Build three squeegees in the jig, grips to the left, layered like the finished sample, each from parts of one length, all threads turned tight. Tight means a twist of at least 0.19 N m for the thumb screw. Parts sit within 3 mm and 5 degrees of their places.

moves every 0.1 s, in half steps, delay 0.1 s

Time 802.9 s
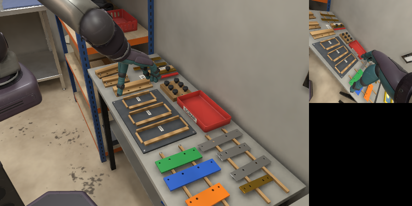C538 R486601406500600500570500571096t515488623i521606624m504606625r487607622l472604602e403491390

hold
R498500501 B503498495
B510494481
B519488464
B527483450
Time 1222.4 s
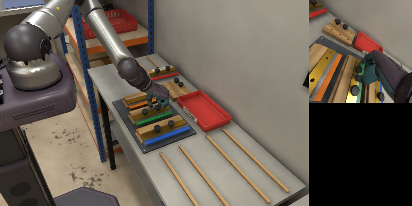C538 R504661455500600501596500529019t515523624i515571626m506544574r490541566l479540559e431559495

R499498498t500505500i500493500
hold
R499498498t500505500i500493500
R499498498500502500500t499500500i500492500
R499500498500510500500t500508498i501490497
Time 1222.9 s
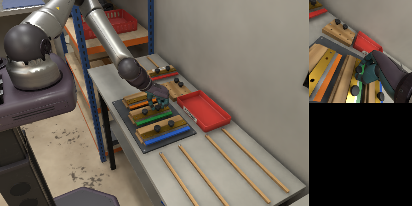C538 R504661455500600500596500530013t515527625i515565626m506544574r490541566l479540559e431558495

R499502498500520500500t502526491i504474489m500500497r500500498l500500498
R499502498500526500500t505541481i508462478r500500497
R499500498500528500500t506544477i509459475m500500497l501500497
R498500497500530500500t507544477i509459475m500500497r500500497
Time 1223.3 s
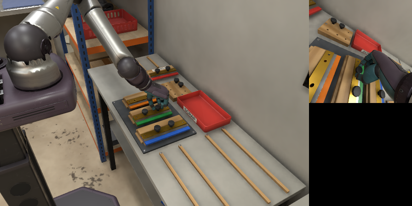C538 R504661455500600500598500520010t514528624i515562625m506544572r490541564l479540558e429556495

R498500497500530500500m500500497r500500497l501501498e481484500
R499500496500530500500t509543478m500500497l500500498e473498503
R499500496500530500500m500500497r500500497l500500498e472502504
R499500496500528500500
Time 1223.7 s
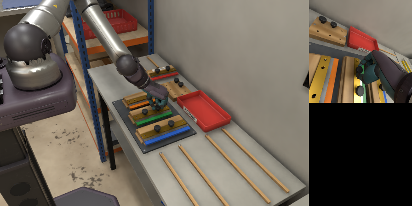C538 R504661455500600501600500502008t510530623i516563625m506544569r490540561l479540555e426554495

R498500497500524500500t513542478i508458475m500500497r500501497l500501498e492486498
R498500497498520501500e493488497
R498500497498516501500t515542478m500500497l500501498
R498500497500514500500t516542478r499501498e494494499
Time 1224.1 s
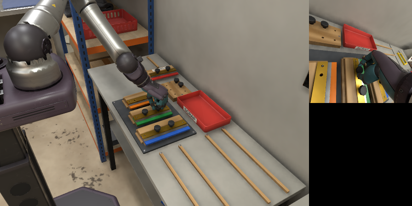C538 R504661455500600501599500487008t508530623i517562625m506544565r490541558l479541553e423552495

R498500497500512500500e497496499
R498500497500510500500t517542478m500501499l500501499
R498500497500508500500e496498501
R498500497500506500500t518542478i508459476r500501499e497500499
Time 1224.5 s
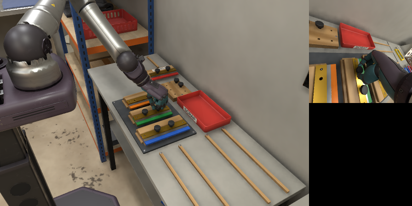C538 R504661455501600500598499480008t508530623i517562625m506544563r490542556l478541551e422552495

R498500497499506503500e496502501
Rt519542477e500500500
Re502498499
Re503498498
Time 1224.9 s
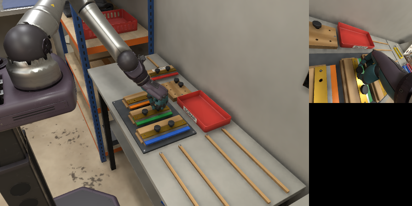C538 R504661455500600500597500477008t509530623i516562625m506545563r490543556l478542551e421552496

R498500497500500500500e503498498
Re506494498
Rt519543476
hold
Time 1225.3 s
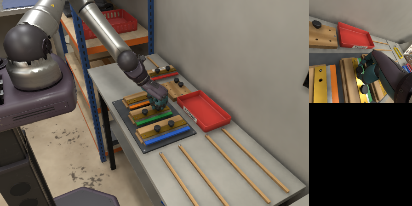C538 R504661455500600500597500477009t510530623i516563625m506545563r490543556l478542551e421552495

hold
R499500498500510500500
R499500498500518500500
R499500498500522500500
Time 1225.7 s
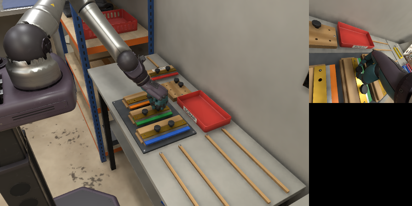C538 R504661455500600500597500476009t513530624i516563625m506545563r490543556l478542551e422551495

R499500498500520500500
R499500498502518499500
R499500498503514501500
R499502498501512502500
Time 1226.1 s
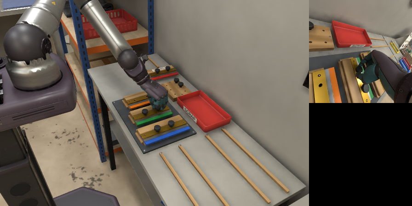C538 R504661455500600500594500465009t513530624i516563625m506545563r490543556l478542551e425546493

R499502498500510500500t517543476i509459477
R499500498500508500500
R499500498500506500500
hold
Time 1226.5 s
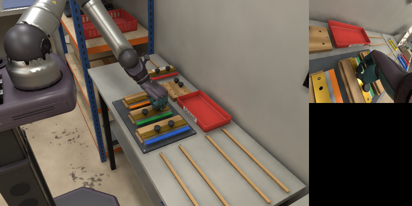C538 R504661455500600500592500460009t513530624i516563625m506545563r490543556l478542551e427544492

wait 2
Rt510524492i503477492
Rt500499500i500499500
Rt500498500i500502500
Rt501496500i500504500
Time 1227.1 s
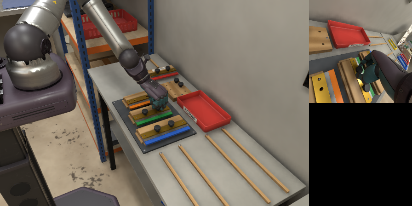C538 R504661455500600500591500459010t512529624i515564626m506545563r490543556l478542551e428543492

Rt502491500i500509500m500500502r500499502l500499501
Rt502491500i500509499m500500504r500498506l501497503
Rt502495500i500505499m500500506r500499504l500499504
Ri500501500m500500506r500499503l500499503
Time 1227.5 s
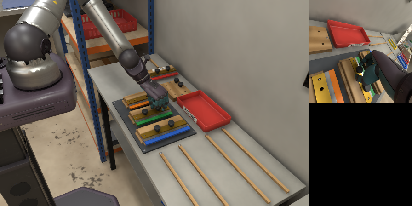C538 R504661455500600500591500459022t513521624i515572626m506545565r490541558l478541552e428543492

Rt501501500i500498500m500500506r500499505l500501504
Rm500499505r500499505l501499505
Ri500499500l501499504
Rr500500502
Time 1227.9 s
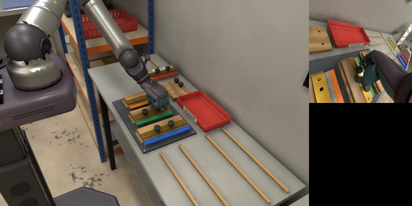C538 R504661455500600500591500459023t515520624i515573625m507544572r490540564l478540557e428543492

Rm500500501
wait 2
R502478503
R509458513500496500500
R520452535500484500500
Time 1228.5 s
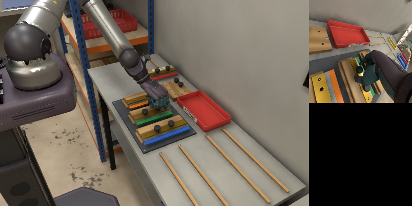C538 R504661455500600500591500459023t515521624i515573625m507544574r490540566l479539559e428542491

R532464553500472500500
R539480568500464500500
R541490571500460500500
R541496571500458500500e509512503
